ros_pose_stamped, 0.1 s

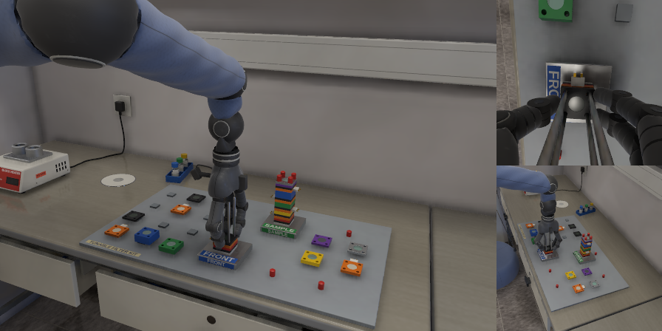R 630 -581 70, 1 0 -100, 91 41 1, 40, tips 0 -35 177, 15 28 178, -15 27 178. Base. Camera 77 -1228 552, 65 68 -34, 73 -68 2
pose: {position: {x: 0.6298, y: -0.5811, z: 0.0697}, orientation: {x: 0.543, y: 0.840, z: 0.002, w: 0.004}}
gripper: {position: 0.0401}
thumb: {thumb_x: 0.0000, thumb_y: -0.0351, thumb_z: 0.1769}
index: {index_x: 0.0152, index_y: 0.0275, index_z: 0.1781}
middle: {middle_x: -0.0152, middle_y: 0.0275, middle_z: 0.1779}
base: {forward: 0.0000, left: 0.0000, turn_left: 0.000}

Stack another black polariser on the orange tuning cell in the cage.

pose: {position: {x: 0.6300, y: -0.5811, z: 0.0697}, orientation: {x: 0.543, y: 0.840, z: 0.003, w: 0.004}}
gripper: {position: 0.0253}
thumb: {thumb_x: 0.0000, thumb_y: -0.0341, thumb_z: 0.1769}
index: {index_x: 0.0152, index_y: 0.0265, index_z: 0.1781}
middle: {middle_x: -0.0152, middle_y: 0.0265, middle_z: 0.1779}
